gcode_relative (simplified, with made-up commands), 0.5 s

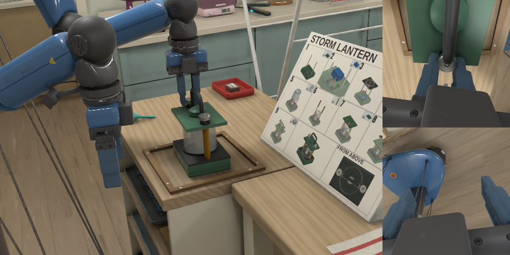R 312 -334 160, 1 0 -100, 0 -100 0, 94. L 477 8 143, 0 0 -100, -100 -6 0, 23. Base. Camera 404 -1068 539, 6 91 -40, 99 -10 -8

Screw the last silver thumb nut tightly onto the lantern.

T2 G91 G1 X4.8 Y-1.3 Z-0.1 A0.0 B0.1 C-36.5 S34.9
